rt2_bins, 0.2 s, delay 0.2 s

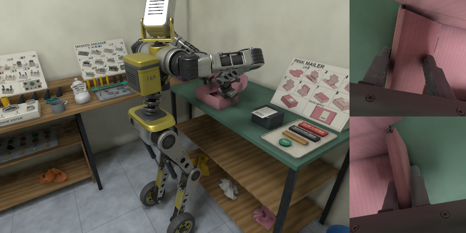R 481 -106 23, 47 -4 -88, -8 -100 0, 9. L 481 112 64, 21 -7 -97, -9 -99 6, 46. Base. Camera -533 -935 642, 49 72 -48, 81 -59 -6

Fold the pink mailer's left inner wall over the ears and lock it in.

0 128 128 128 128 128 128 240 133 130 115 127 112 128 173 128 128 128
